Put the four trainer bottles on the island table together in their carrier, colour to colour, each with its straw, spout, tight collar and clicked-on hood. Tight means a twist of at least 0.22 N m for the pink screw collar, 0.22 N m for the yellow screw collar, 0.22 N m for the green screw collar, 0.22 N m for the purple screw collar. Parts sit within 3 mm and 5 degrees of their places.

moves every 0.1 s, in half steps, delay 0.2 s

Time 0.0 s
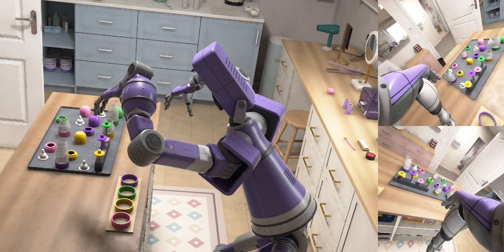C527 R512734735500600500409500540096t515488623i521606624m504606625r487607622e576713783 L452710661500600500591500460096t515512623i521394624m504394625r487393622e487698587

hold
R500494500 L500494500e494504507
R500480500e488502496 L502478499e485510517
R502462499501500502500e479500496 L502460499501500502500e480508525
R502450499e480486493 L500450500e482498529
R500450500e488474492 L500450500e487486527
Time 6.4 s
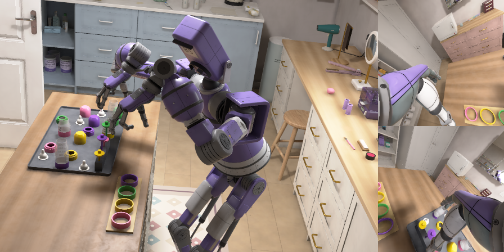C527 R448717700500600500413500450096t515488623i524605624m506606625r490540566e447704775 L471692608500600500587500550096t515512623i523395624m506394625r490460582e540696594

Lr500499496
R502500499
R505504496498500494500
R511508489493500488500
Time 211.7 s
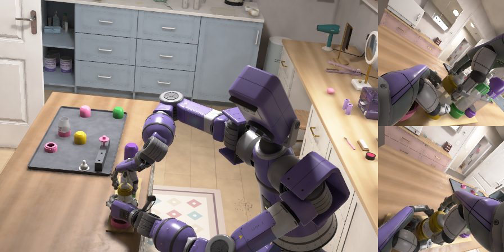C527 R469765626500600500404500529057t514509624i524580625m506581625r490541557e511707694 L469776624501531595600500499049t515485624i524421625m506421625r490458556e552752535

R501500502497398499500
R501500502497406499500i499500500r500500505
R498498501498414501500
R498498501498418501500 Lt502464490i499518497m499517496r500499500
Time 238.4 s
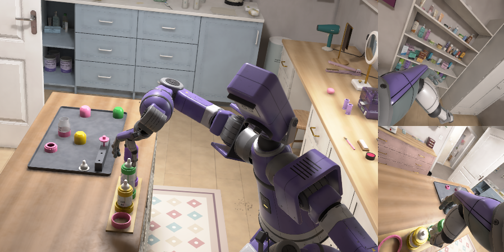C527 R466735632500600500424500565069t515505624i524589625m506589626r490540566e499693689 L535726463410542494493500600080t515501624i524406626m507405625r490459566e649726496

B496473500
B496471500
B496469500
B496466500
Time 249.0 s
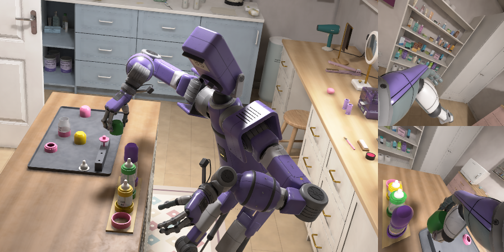C527 R455732679499600500427500432047t515515624i524576626m506577625r490542556e471695771 L504726539410542493493500600080t515501624i524406626m507405625r490459566e618726572

R547496398499478498500e449468402
R545498404498476501500t502513499i498493499r500501499e461468406
R541504411498476501500
R531516433
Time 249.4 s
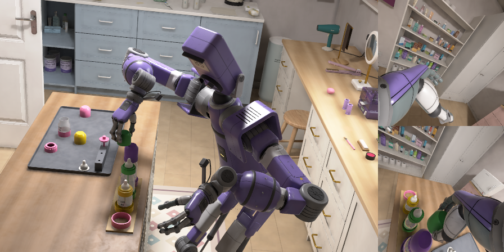C527 R465731657500600501440500420047t515515624i524576626m506577625r490543556e460688750 L504726539410542493493500600080t515501624i524406626m507405625r490459566e618726572

R517524463497496499500
R507518484
R501506497
hold
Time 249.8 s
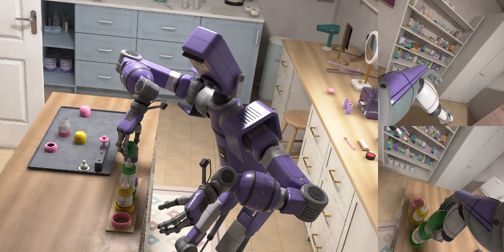C527 R469735647500600500445500416047t516515625i523576625m506577625r490543555e456688739 L504726539410542494493500600080t515501624i524406626m507405625r490459566e618726572

Rt500514498
hold
hold
hold
R500514500t501523495i499489498m500490497r500500501
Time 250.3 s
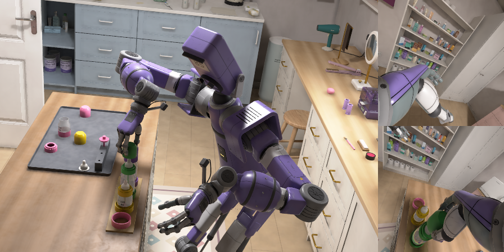C527 R469735647500600499445500416047t515515624i523576625m506577625r490543555e456689739 L504726539410542494493500600080t515501624i524406626m507405625r490459566e618726572

R497528499t502534490i499483496m500484495
R497536499t502536490i499482496m500483495
R500536500t503537489i498480495m500481494
R502536499t503536489
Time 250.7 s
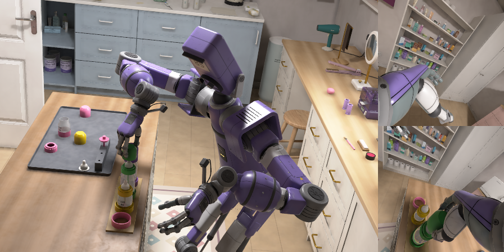C527 R469739647500600500445500416045t515517624i524576625m506577625r490543556e455691739 L504726539410542494493500600080t515501624i524406626m507405625r490459566e618726572

R500532500501500502500
R500526500
R500522500e499504498
R500520500
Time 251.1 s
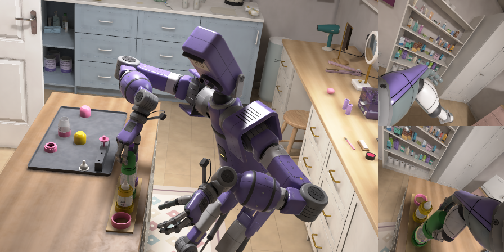C527 R469746647500600500445500416045t514516624i524576625m506577625r490543556e455695738 L504726539410542494493500600080t515501624i524406626m507405625r490459566e618726572

R500520500
R500528500
R500532500
R500530500
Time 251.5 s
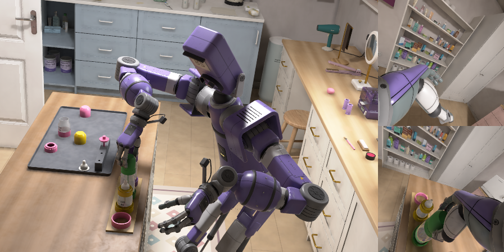C527 R469749647499600499445499416045t514515624i524574625m506575624r490543556e455696738 L504726539410542494493500600080t515501624i524406626m507405625r490459566e618726572

hold
Rt505539489i498484497
hold
R499526503t503530493i499488498m500488497
R499514503t501510499i500496499m500496499
R501502502t500499500i500501500m500501500
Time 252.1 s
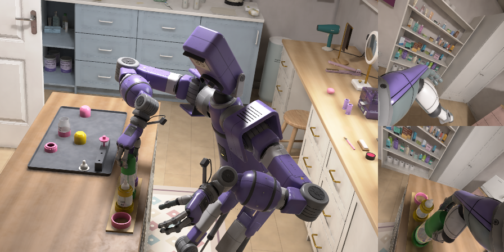C527 R469749647499600499445498416045t513514624i524574624m506575624r490543556e455696738 L505726539410542494493500600080t515501624i524406626m507405625r490459566e618726572

R500500500t500499500
Rt500498500i499501500m500501500
Rt500498500i500502500m500502500
R501498502t500495500i500506501m500506501r500499501
R500476500t501494500i500510501m500510501r500498505
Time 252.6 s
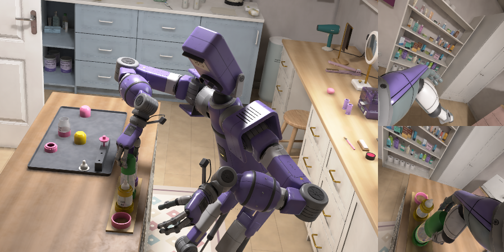C527 R469749647500600500445500416050t513511624i524576624m506577624r490543556e455696738 L504726539410542494493500600080t515501624i524406626m507405625r490459566e618726572

R497450503t501497500i500508501m500508501r500497507
R482432520t501500500i500504500m500503500r500498507
R467428542500502500500r500499505e523470555 Le500502500
R452448563499514498500e529486570
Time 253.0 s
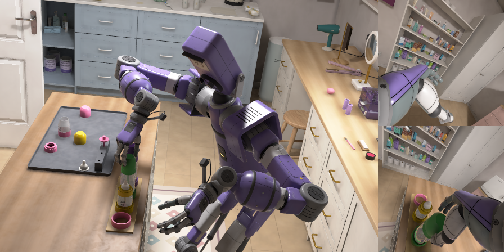C527 R468742648499600500445500416064t514506624i524585626m506586625r490541562e456692741 L504726539410542494493500600080t515501624i524406626m507405625r490459566e618726572

R441476578501528497500t501501500e531504580
R434502586502530499500r500500501e535520579
R432516587501526502500e539530579
R432524587500526500500e543530573
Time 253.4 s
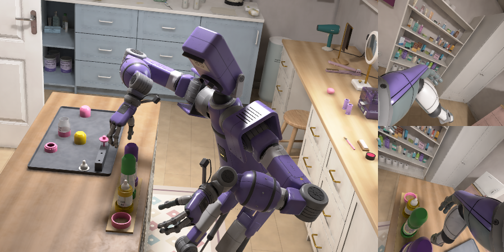C527 R458733662500600500435500424062t515508624i524585625m506585625r490540565e463692758 L504726539409542494493500600080t515501624i524406626m507405625r490459566e618726572

R432524587500524500500
R435524583503522501500
R435524583503522501500
R434524586500522500500
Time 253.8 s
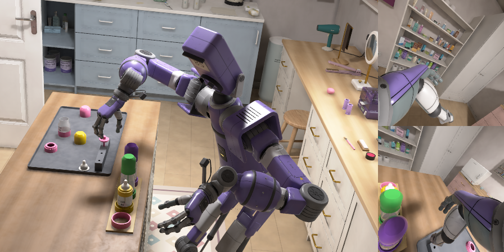C527 R443738681500600499422500437062t515508624i524585625m506585625r490540566e473698772 L504726539410542494493500600080t515501624i524406626m507405625r490459566e618726572

R434524586500520500500
R434524586501520502500
R435524583501522502500
R436524585500524500500
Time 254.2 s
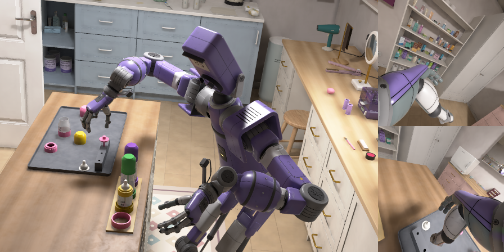C527 R429743700500600500413500451062t515508624i524585625m506585625r490540566e482703781 L504726539410542494493500600080t515501624i524406626m507405625r490459566e618726572

R434524586500526500500
R434524586501528502500
R435524583501528502500
R434524586501526502500
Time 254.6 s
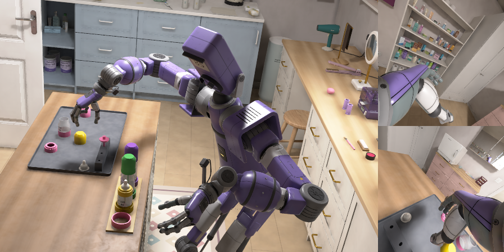C527 R415748718500600499406500467062t515508624i524585625m506585625r490540566e486704784 L504726539410542494493500600080t515501624i524406626m507405625r490459566e618726572

R434524586500526500500
R435524583500524500500
R435522583503524501500
R437522578503522501500
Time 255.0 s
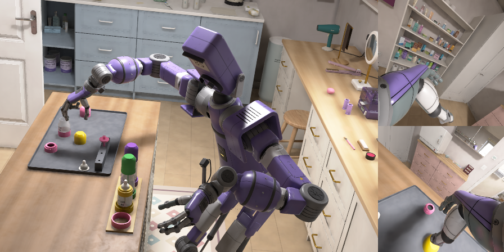C527 R400753737501600499401501487062t515508624i524585625m506585625r490540566e485705784 L504726539410542494493500600080t515501624i524406626m507405625r490459566e618726572

R442520569501520502500
R460514549501516502500
R474508532501510502500
R488502514
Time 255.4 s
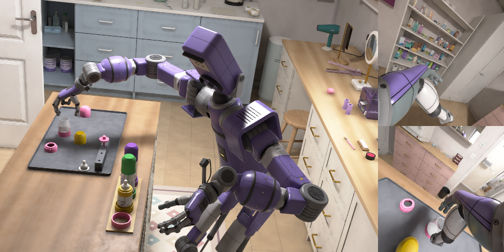C527 R388758753501600500400501502062t515508624i524585625m506585625r490540566e481705781 L504726539410542494493500600080t515501624i524406626m507405625r490459566e618726572

hold
R499500498
hold
hold
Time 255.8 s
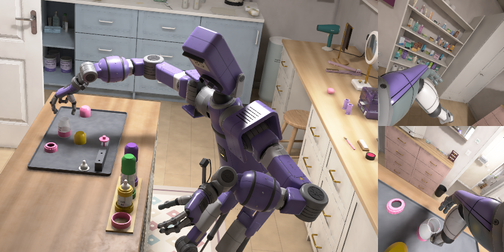C527 R386759756500600500400500505062t515508624i524585625m506585625r490540566e481705780 L504726539410542494493500600080t515501624i524406626m507405625r490459566e618726572

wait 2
R500524500t500506500i500495500m500495500
R500546500
R500550500t500506500i500495500
R500538500t500504500i500495500m500496500
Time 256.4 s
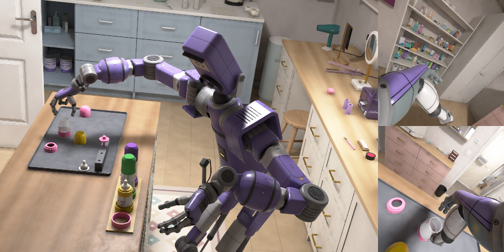C527 R386764756500600500400500505055t515512624i524582625m506582625r490540566e480706780 L504726539410542494493500600080t515501624i524406626m507405625r490459566e618726572

R500522500t500504500i500495500m500496500
Rt500504500i500495500m500496500
Rt500504500i500495500m500496500
Rt500504500i500495500m500496501
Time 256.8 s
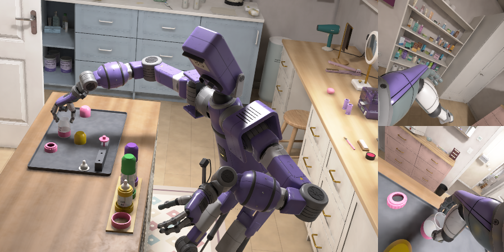C527 R386769756500600500400500505045t515517624i524576625m506577625r490540566e480707779 L504726539410542494493500600080t515501624i524406626m507405625r490459566e618726572

Ri500495500m500496501
Rt500504500i500499500m500496500
Rt500499500i500501500m500495500
Rt500503500i500498500m500498500
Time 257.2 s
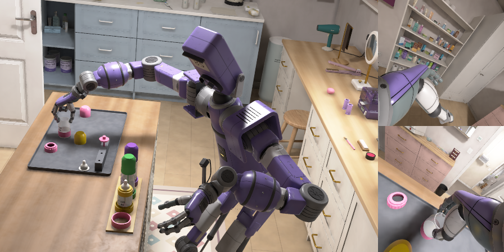C527 R386769756500600500400500505039t515519624i524572626m506573626r490540566e480707779 L504726539410542494493500600080t515501624i524406626m507405625r490459566e618726572

Rt500508499i499495499m500496499r500500498
Rt501515498i499492499m500495498r500500497
Rt501512498i499495499m500496498
Rt501513498i500494499m500494498r500500497
R500496500i500493499r500500497
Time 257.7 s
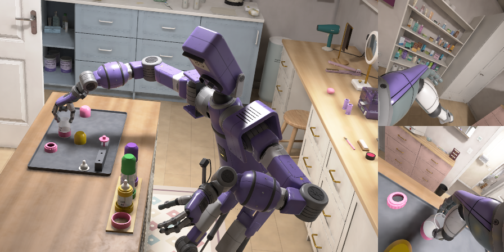C527 R386769756500600500400500505037t515520624i524571625m506572626r490540564e480707779 L504726539410542494493500600080t515501624i524406626m507405625r490459566e618726572

R499476498
R504452494r500500497
R516434476500498500500t501513497
R526428453500494500500r500501497
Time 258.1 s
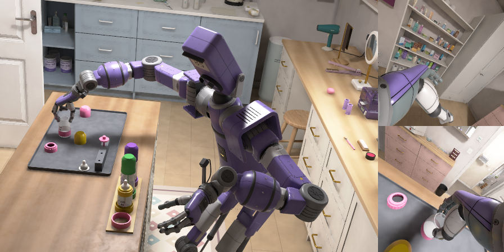C527 R385765756500600500400500505036t515520624i524571626m506572625r490540561e480706780 L504726539410542494493500600080t515501624i524406626m507405625r490459566e618726572

R536440431500488500500t501514497m500493498
R546458418499482498500
R550474412499480498500r500501499
R551480408500480500500
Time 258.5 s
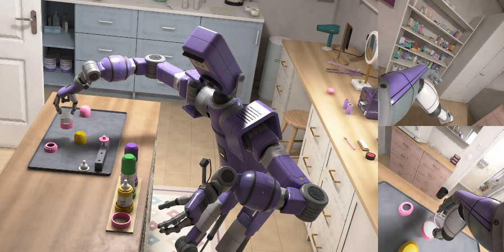C527 R392752744499600500400499499036t515520624i524571626m506572625r490541557e482705782 L504726539410542494493500600080t515501624i524406626m507405625r490459566e618726572

R551486408500480500500
R552486405499480498500r500501499
R552486407499480498500
R551484408499482498500
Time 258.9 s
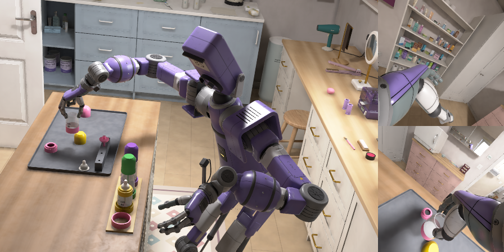C527 R404747722499600500402499482036t515520624i524571626m507572625r490542557e481704781 L504726539410542494493500600080t515501624i524406626m507405625r490459566e618726572

R552486407499482498500e470492475
R551486408499482498500e468488470
R552484407500482500500e466488464
R553484404500480500500
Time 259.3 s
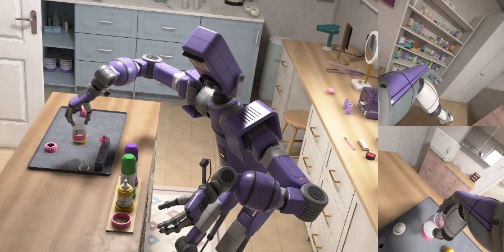C527 R414744704500600500405500470036t515520624i524571626m507572625r490543556e475703775 L504726539410542493493500600080t515501624i524406626m507405625r490459566e618726572

R552484405500480500500
R549486410499482498500
R552484407499482498500
R551484408500482500500e461484438
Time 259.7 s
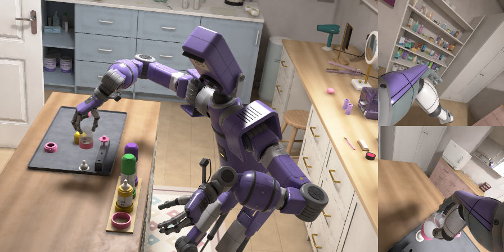C527 R425741684500600500410500457036t515520624i524571626m507572625r490543556e467701765 L504726539410542493493500600080t515501624i524406626m507405625r490459566e618726572

R551486408500480500500e464480428
R551486410500480500500e467484425
R552484407499482498500e469484420
R551486408499482498500e473486420
